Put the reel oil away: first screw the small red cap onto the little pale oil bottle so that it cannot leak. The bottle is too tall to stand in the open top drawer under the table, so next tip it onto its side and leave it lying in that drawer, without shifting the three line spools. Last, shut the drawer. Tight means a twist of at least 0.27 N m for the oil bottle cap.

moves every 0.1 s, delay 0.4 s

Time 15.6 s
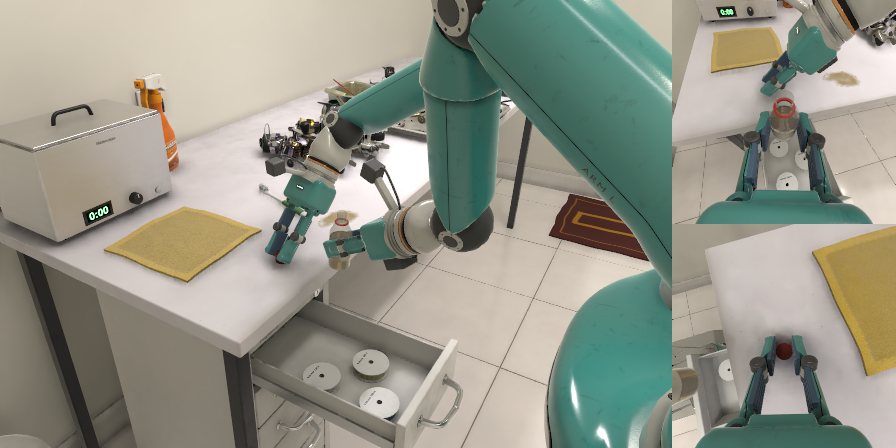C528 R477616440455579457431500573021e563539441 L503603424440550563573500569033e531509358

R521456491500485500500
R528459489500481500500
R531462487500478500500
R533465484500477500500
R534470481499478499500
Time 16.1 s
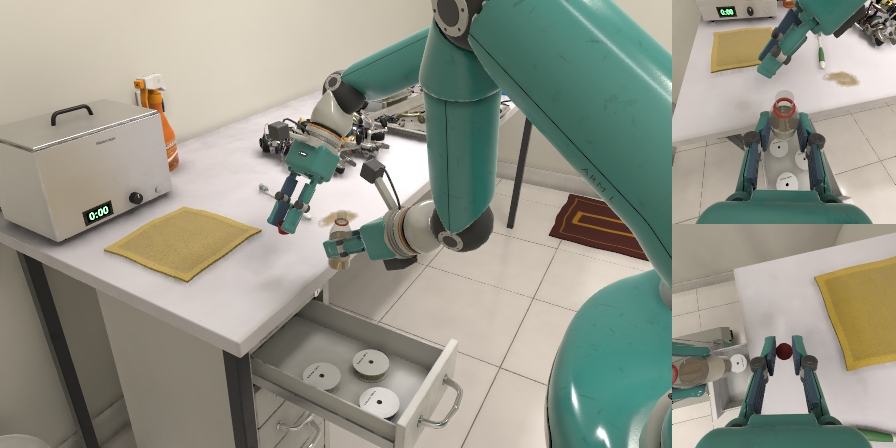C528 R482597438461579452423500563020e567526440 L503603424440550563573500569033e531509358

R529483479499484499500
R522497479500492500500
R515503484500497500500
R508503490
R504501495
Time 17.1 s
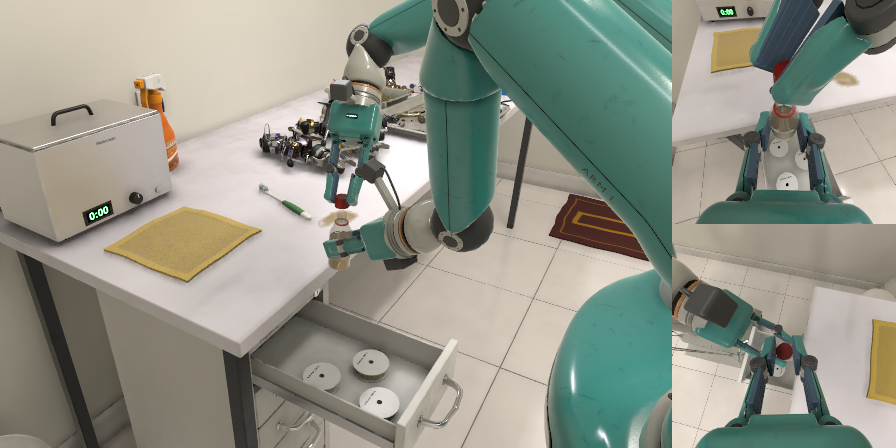C528 R503583425482579441404500528020e576510437 L503603424440550563573500569033e531509358

R500504498
R500504499
R501504499
R501504499
R501505499
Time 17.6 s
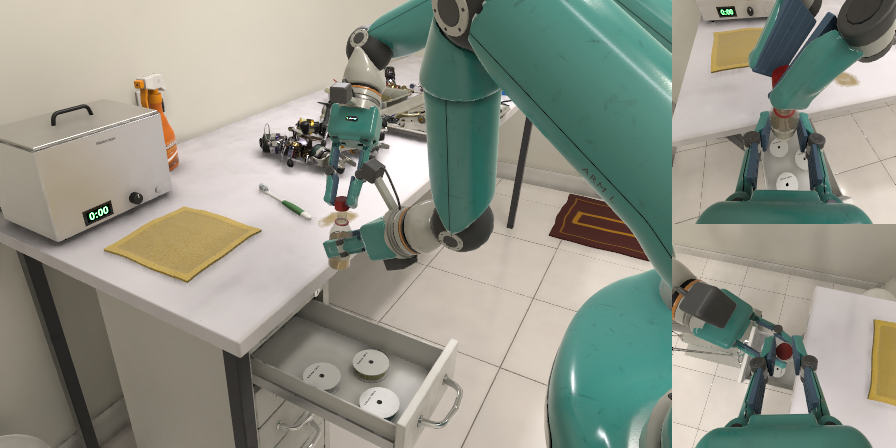C528 R503584424482579441404500528020e576510437 L503603424440550563573500569033e531509358

R501506499
hold
R501505499
R501505499
hold
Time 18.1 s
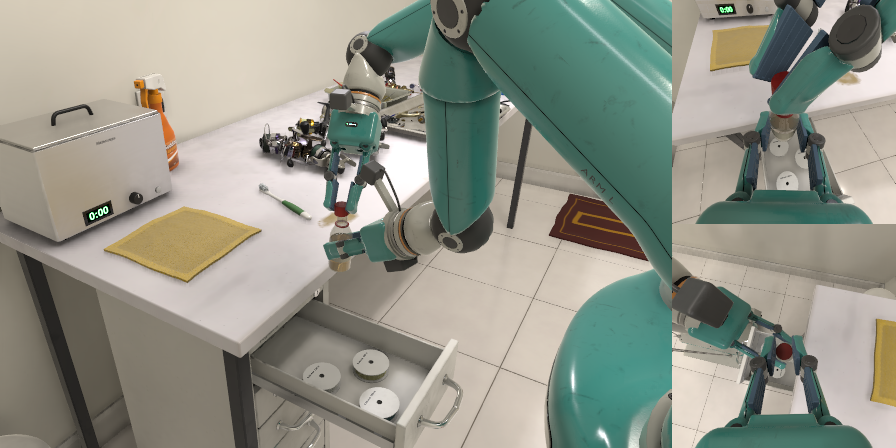C528 R503586424482579441404500529020e576511438 L503604424440550562573500569033e531509358

hold
R501501499
R501497498
R501498498
hold
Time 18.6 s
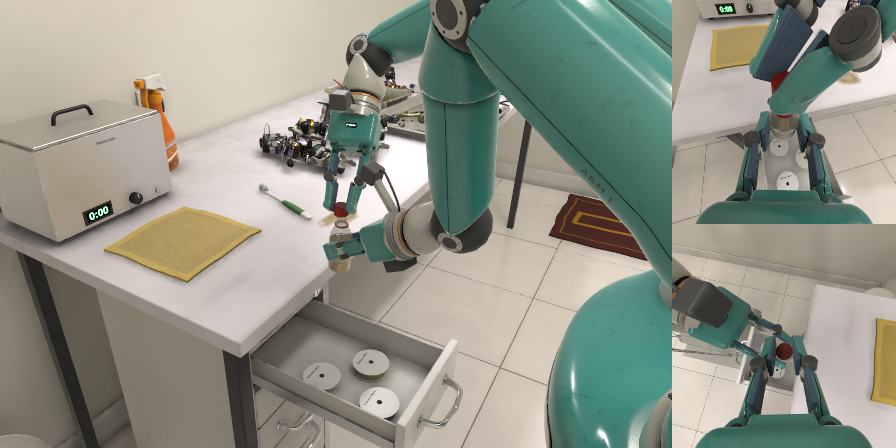C528 R502586424482578441404500529020e576511438 L503604424440550562573501569033e531509358

hold
hold
hold
R501501499
R501502499
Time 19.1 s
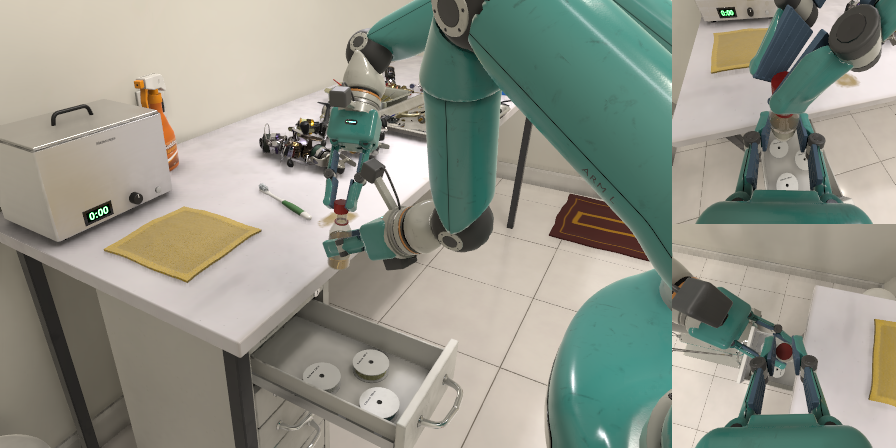C528 R502585424482579441404500529020e576511437 L503603424440550563572500569033e531509358

R501501499
hold
R500501498
hold
hold
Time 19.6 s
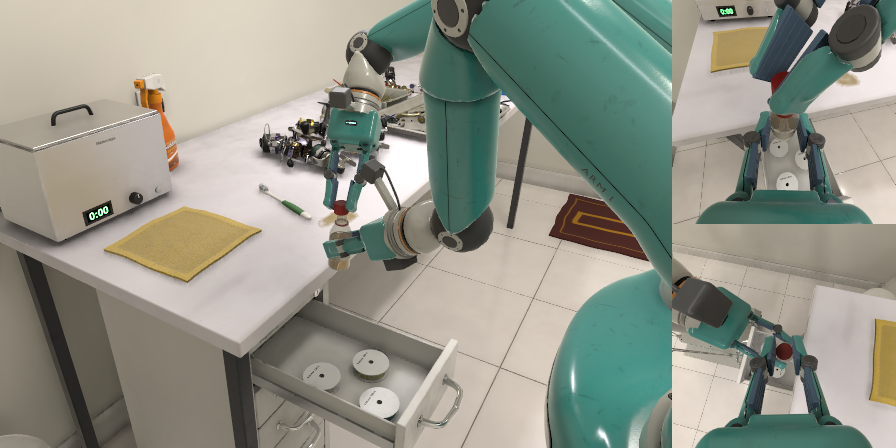C528 R502585424482579441404500529020e576511438 L503604424440550563573500569033e531509358

R501501499
hold
hold
hold
hold
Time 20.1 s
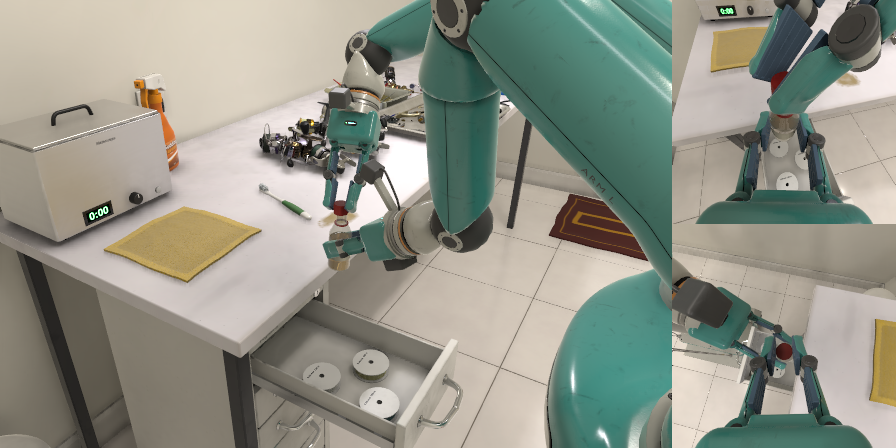C528 R502585424482579441404500529020e576511437 L503604424440550563572500569033e531509358

R500501500
hold
R500501501
R501501501
R502501500
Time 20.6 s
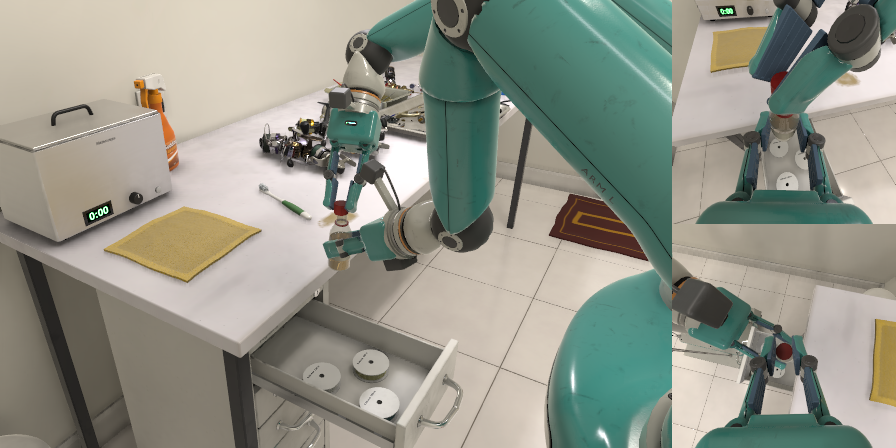C528 R502585424482579441404500529020e576511438 L503604424440550563573500569033e531509358

R503501500
hold
R502501499
R501501498
R501501497
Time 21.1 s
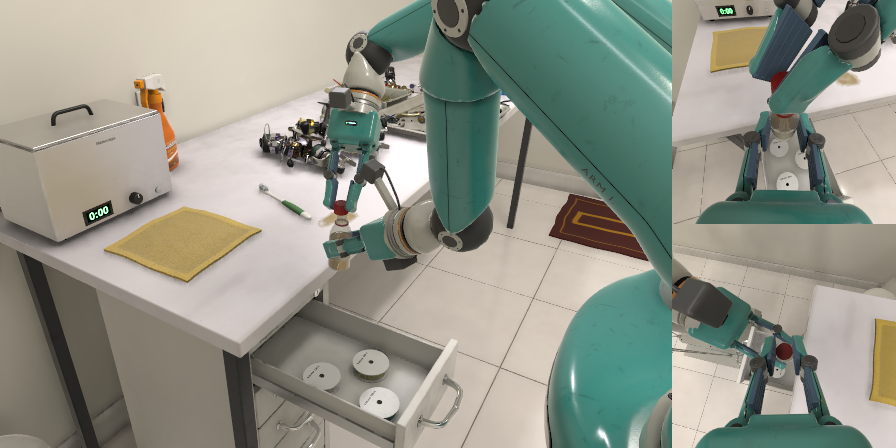C528 R502585424482578441404500529020e576511438 L503604424440550563573501569033e531509358

R501501497
R500501497
hold
R499501498
R499501499
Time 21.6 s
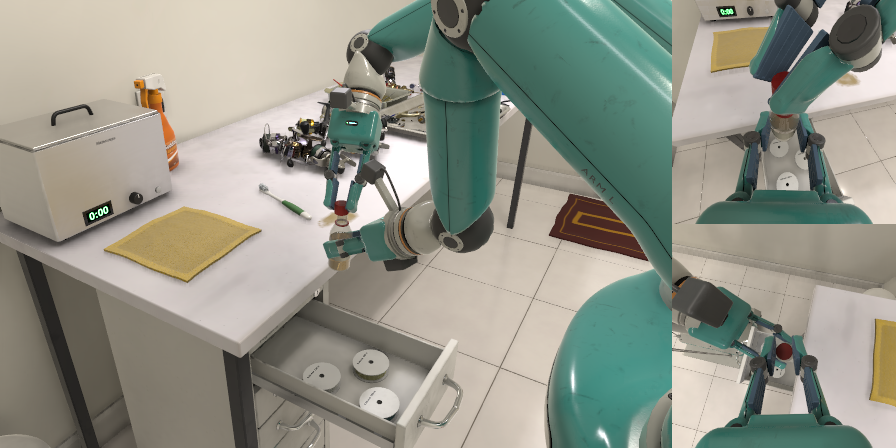C528 R503585424482579441404499529020e576511438 L503604424440550563572500569033e531509358

R499501499
R499501499
R499501500
R500501501
R500501502
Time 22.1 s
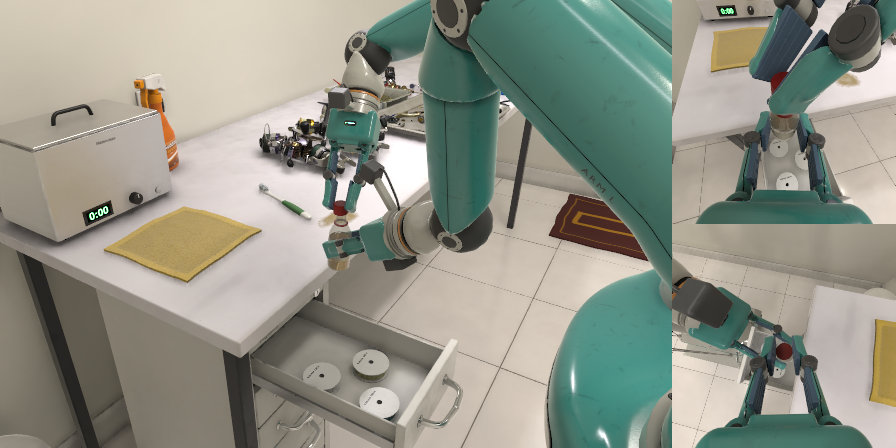C528 R502585424482579441404500528020e575511437 L503604424440550563572500569033e531509358

R500501502
R501501502
R502501502
R502500502
R502501502
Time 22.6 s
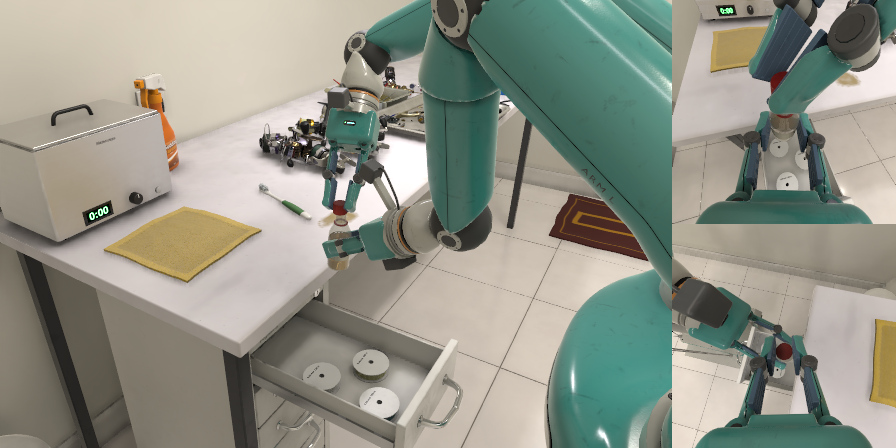C528 R502585424483578440404500528020e575511438 L503604424440550562572500569033e531509358

R502501501
R503501500
hold
R503500499
R503501498
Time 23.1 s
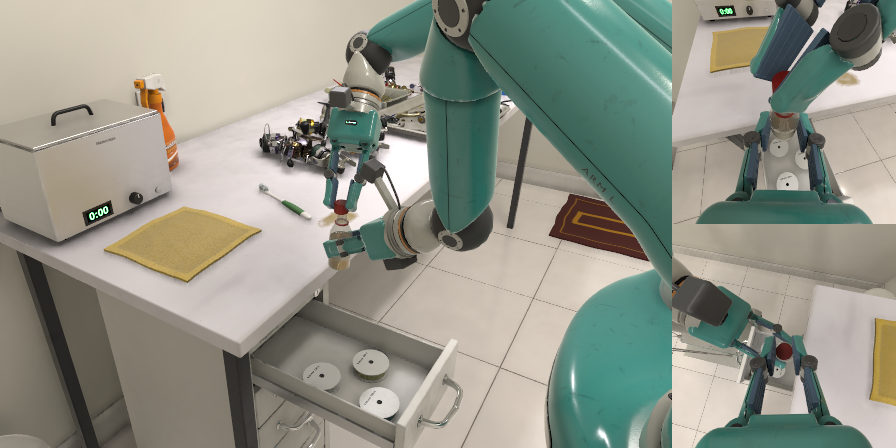C528 R502585425482578440404500529020e576511438 L503604424440550563573501569033e531509358

R503501497
R503501497
R502501496
hold
R501501496500499499500
